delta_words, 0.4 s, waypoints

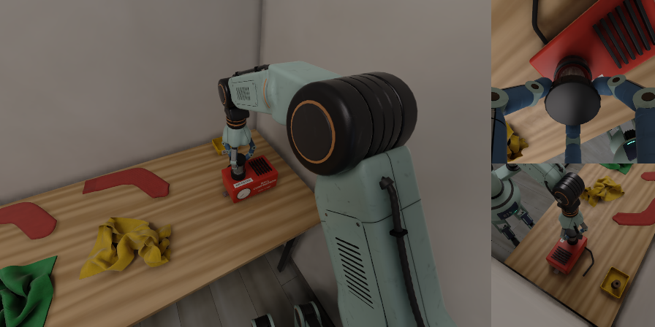R -27 480 490, 0 100 1, 76 0 -65, 50, tips 0 -33 146, 28 15 146, -30 17 146. Camera 657, 0 72 70, 100 0 0

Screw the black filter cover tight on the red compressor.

R near 2 cw 13 open 2t500497500i502501500m498502500
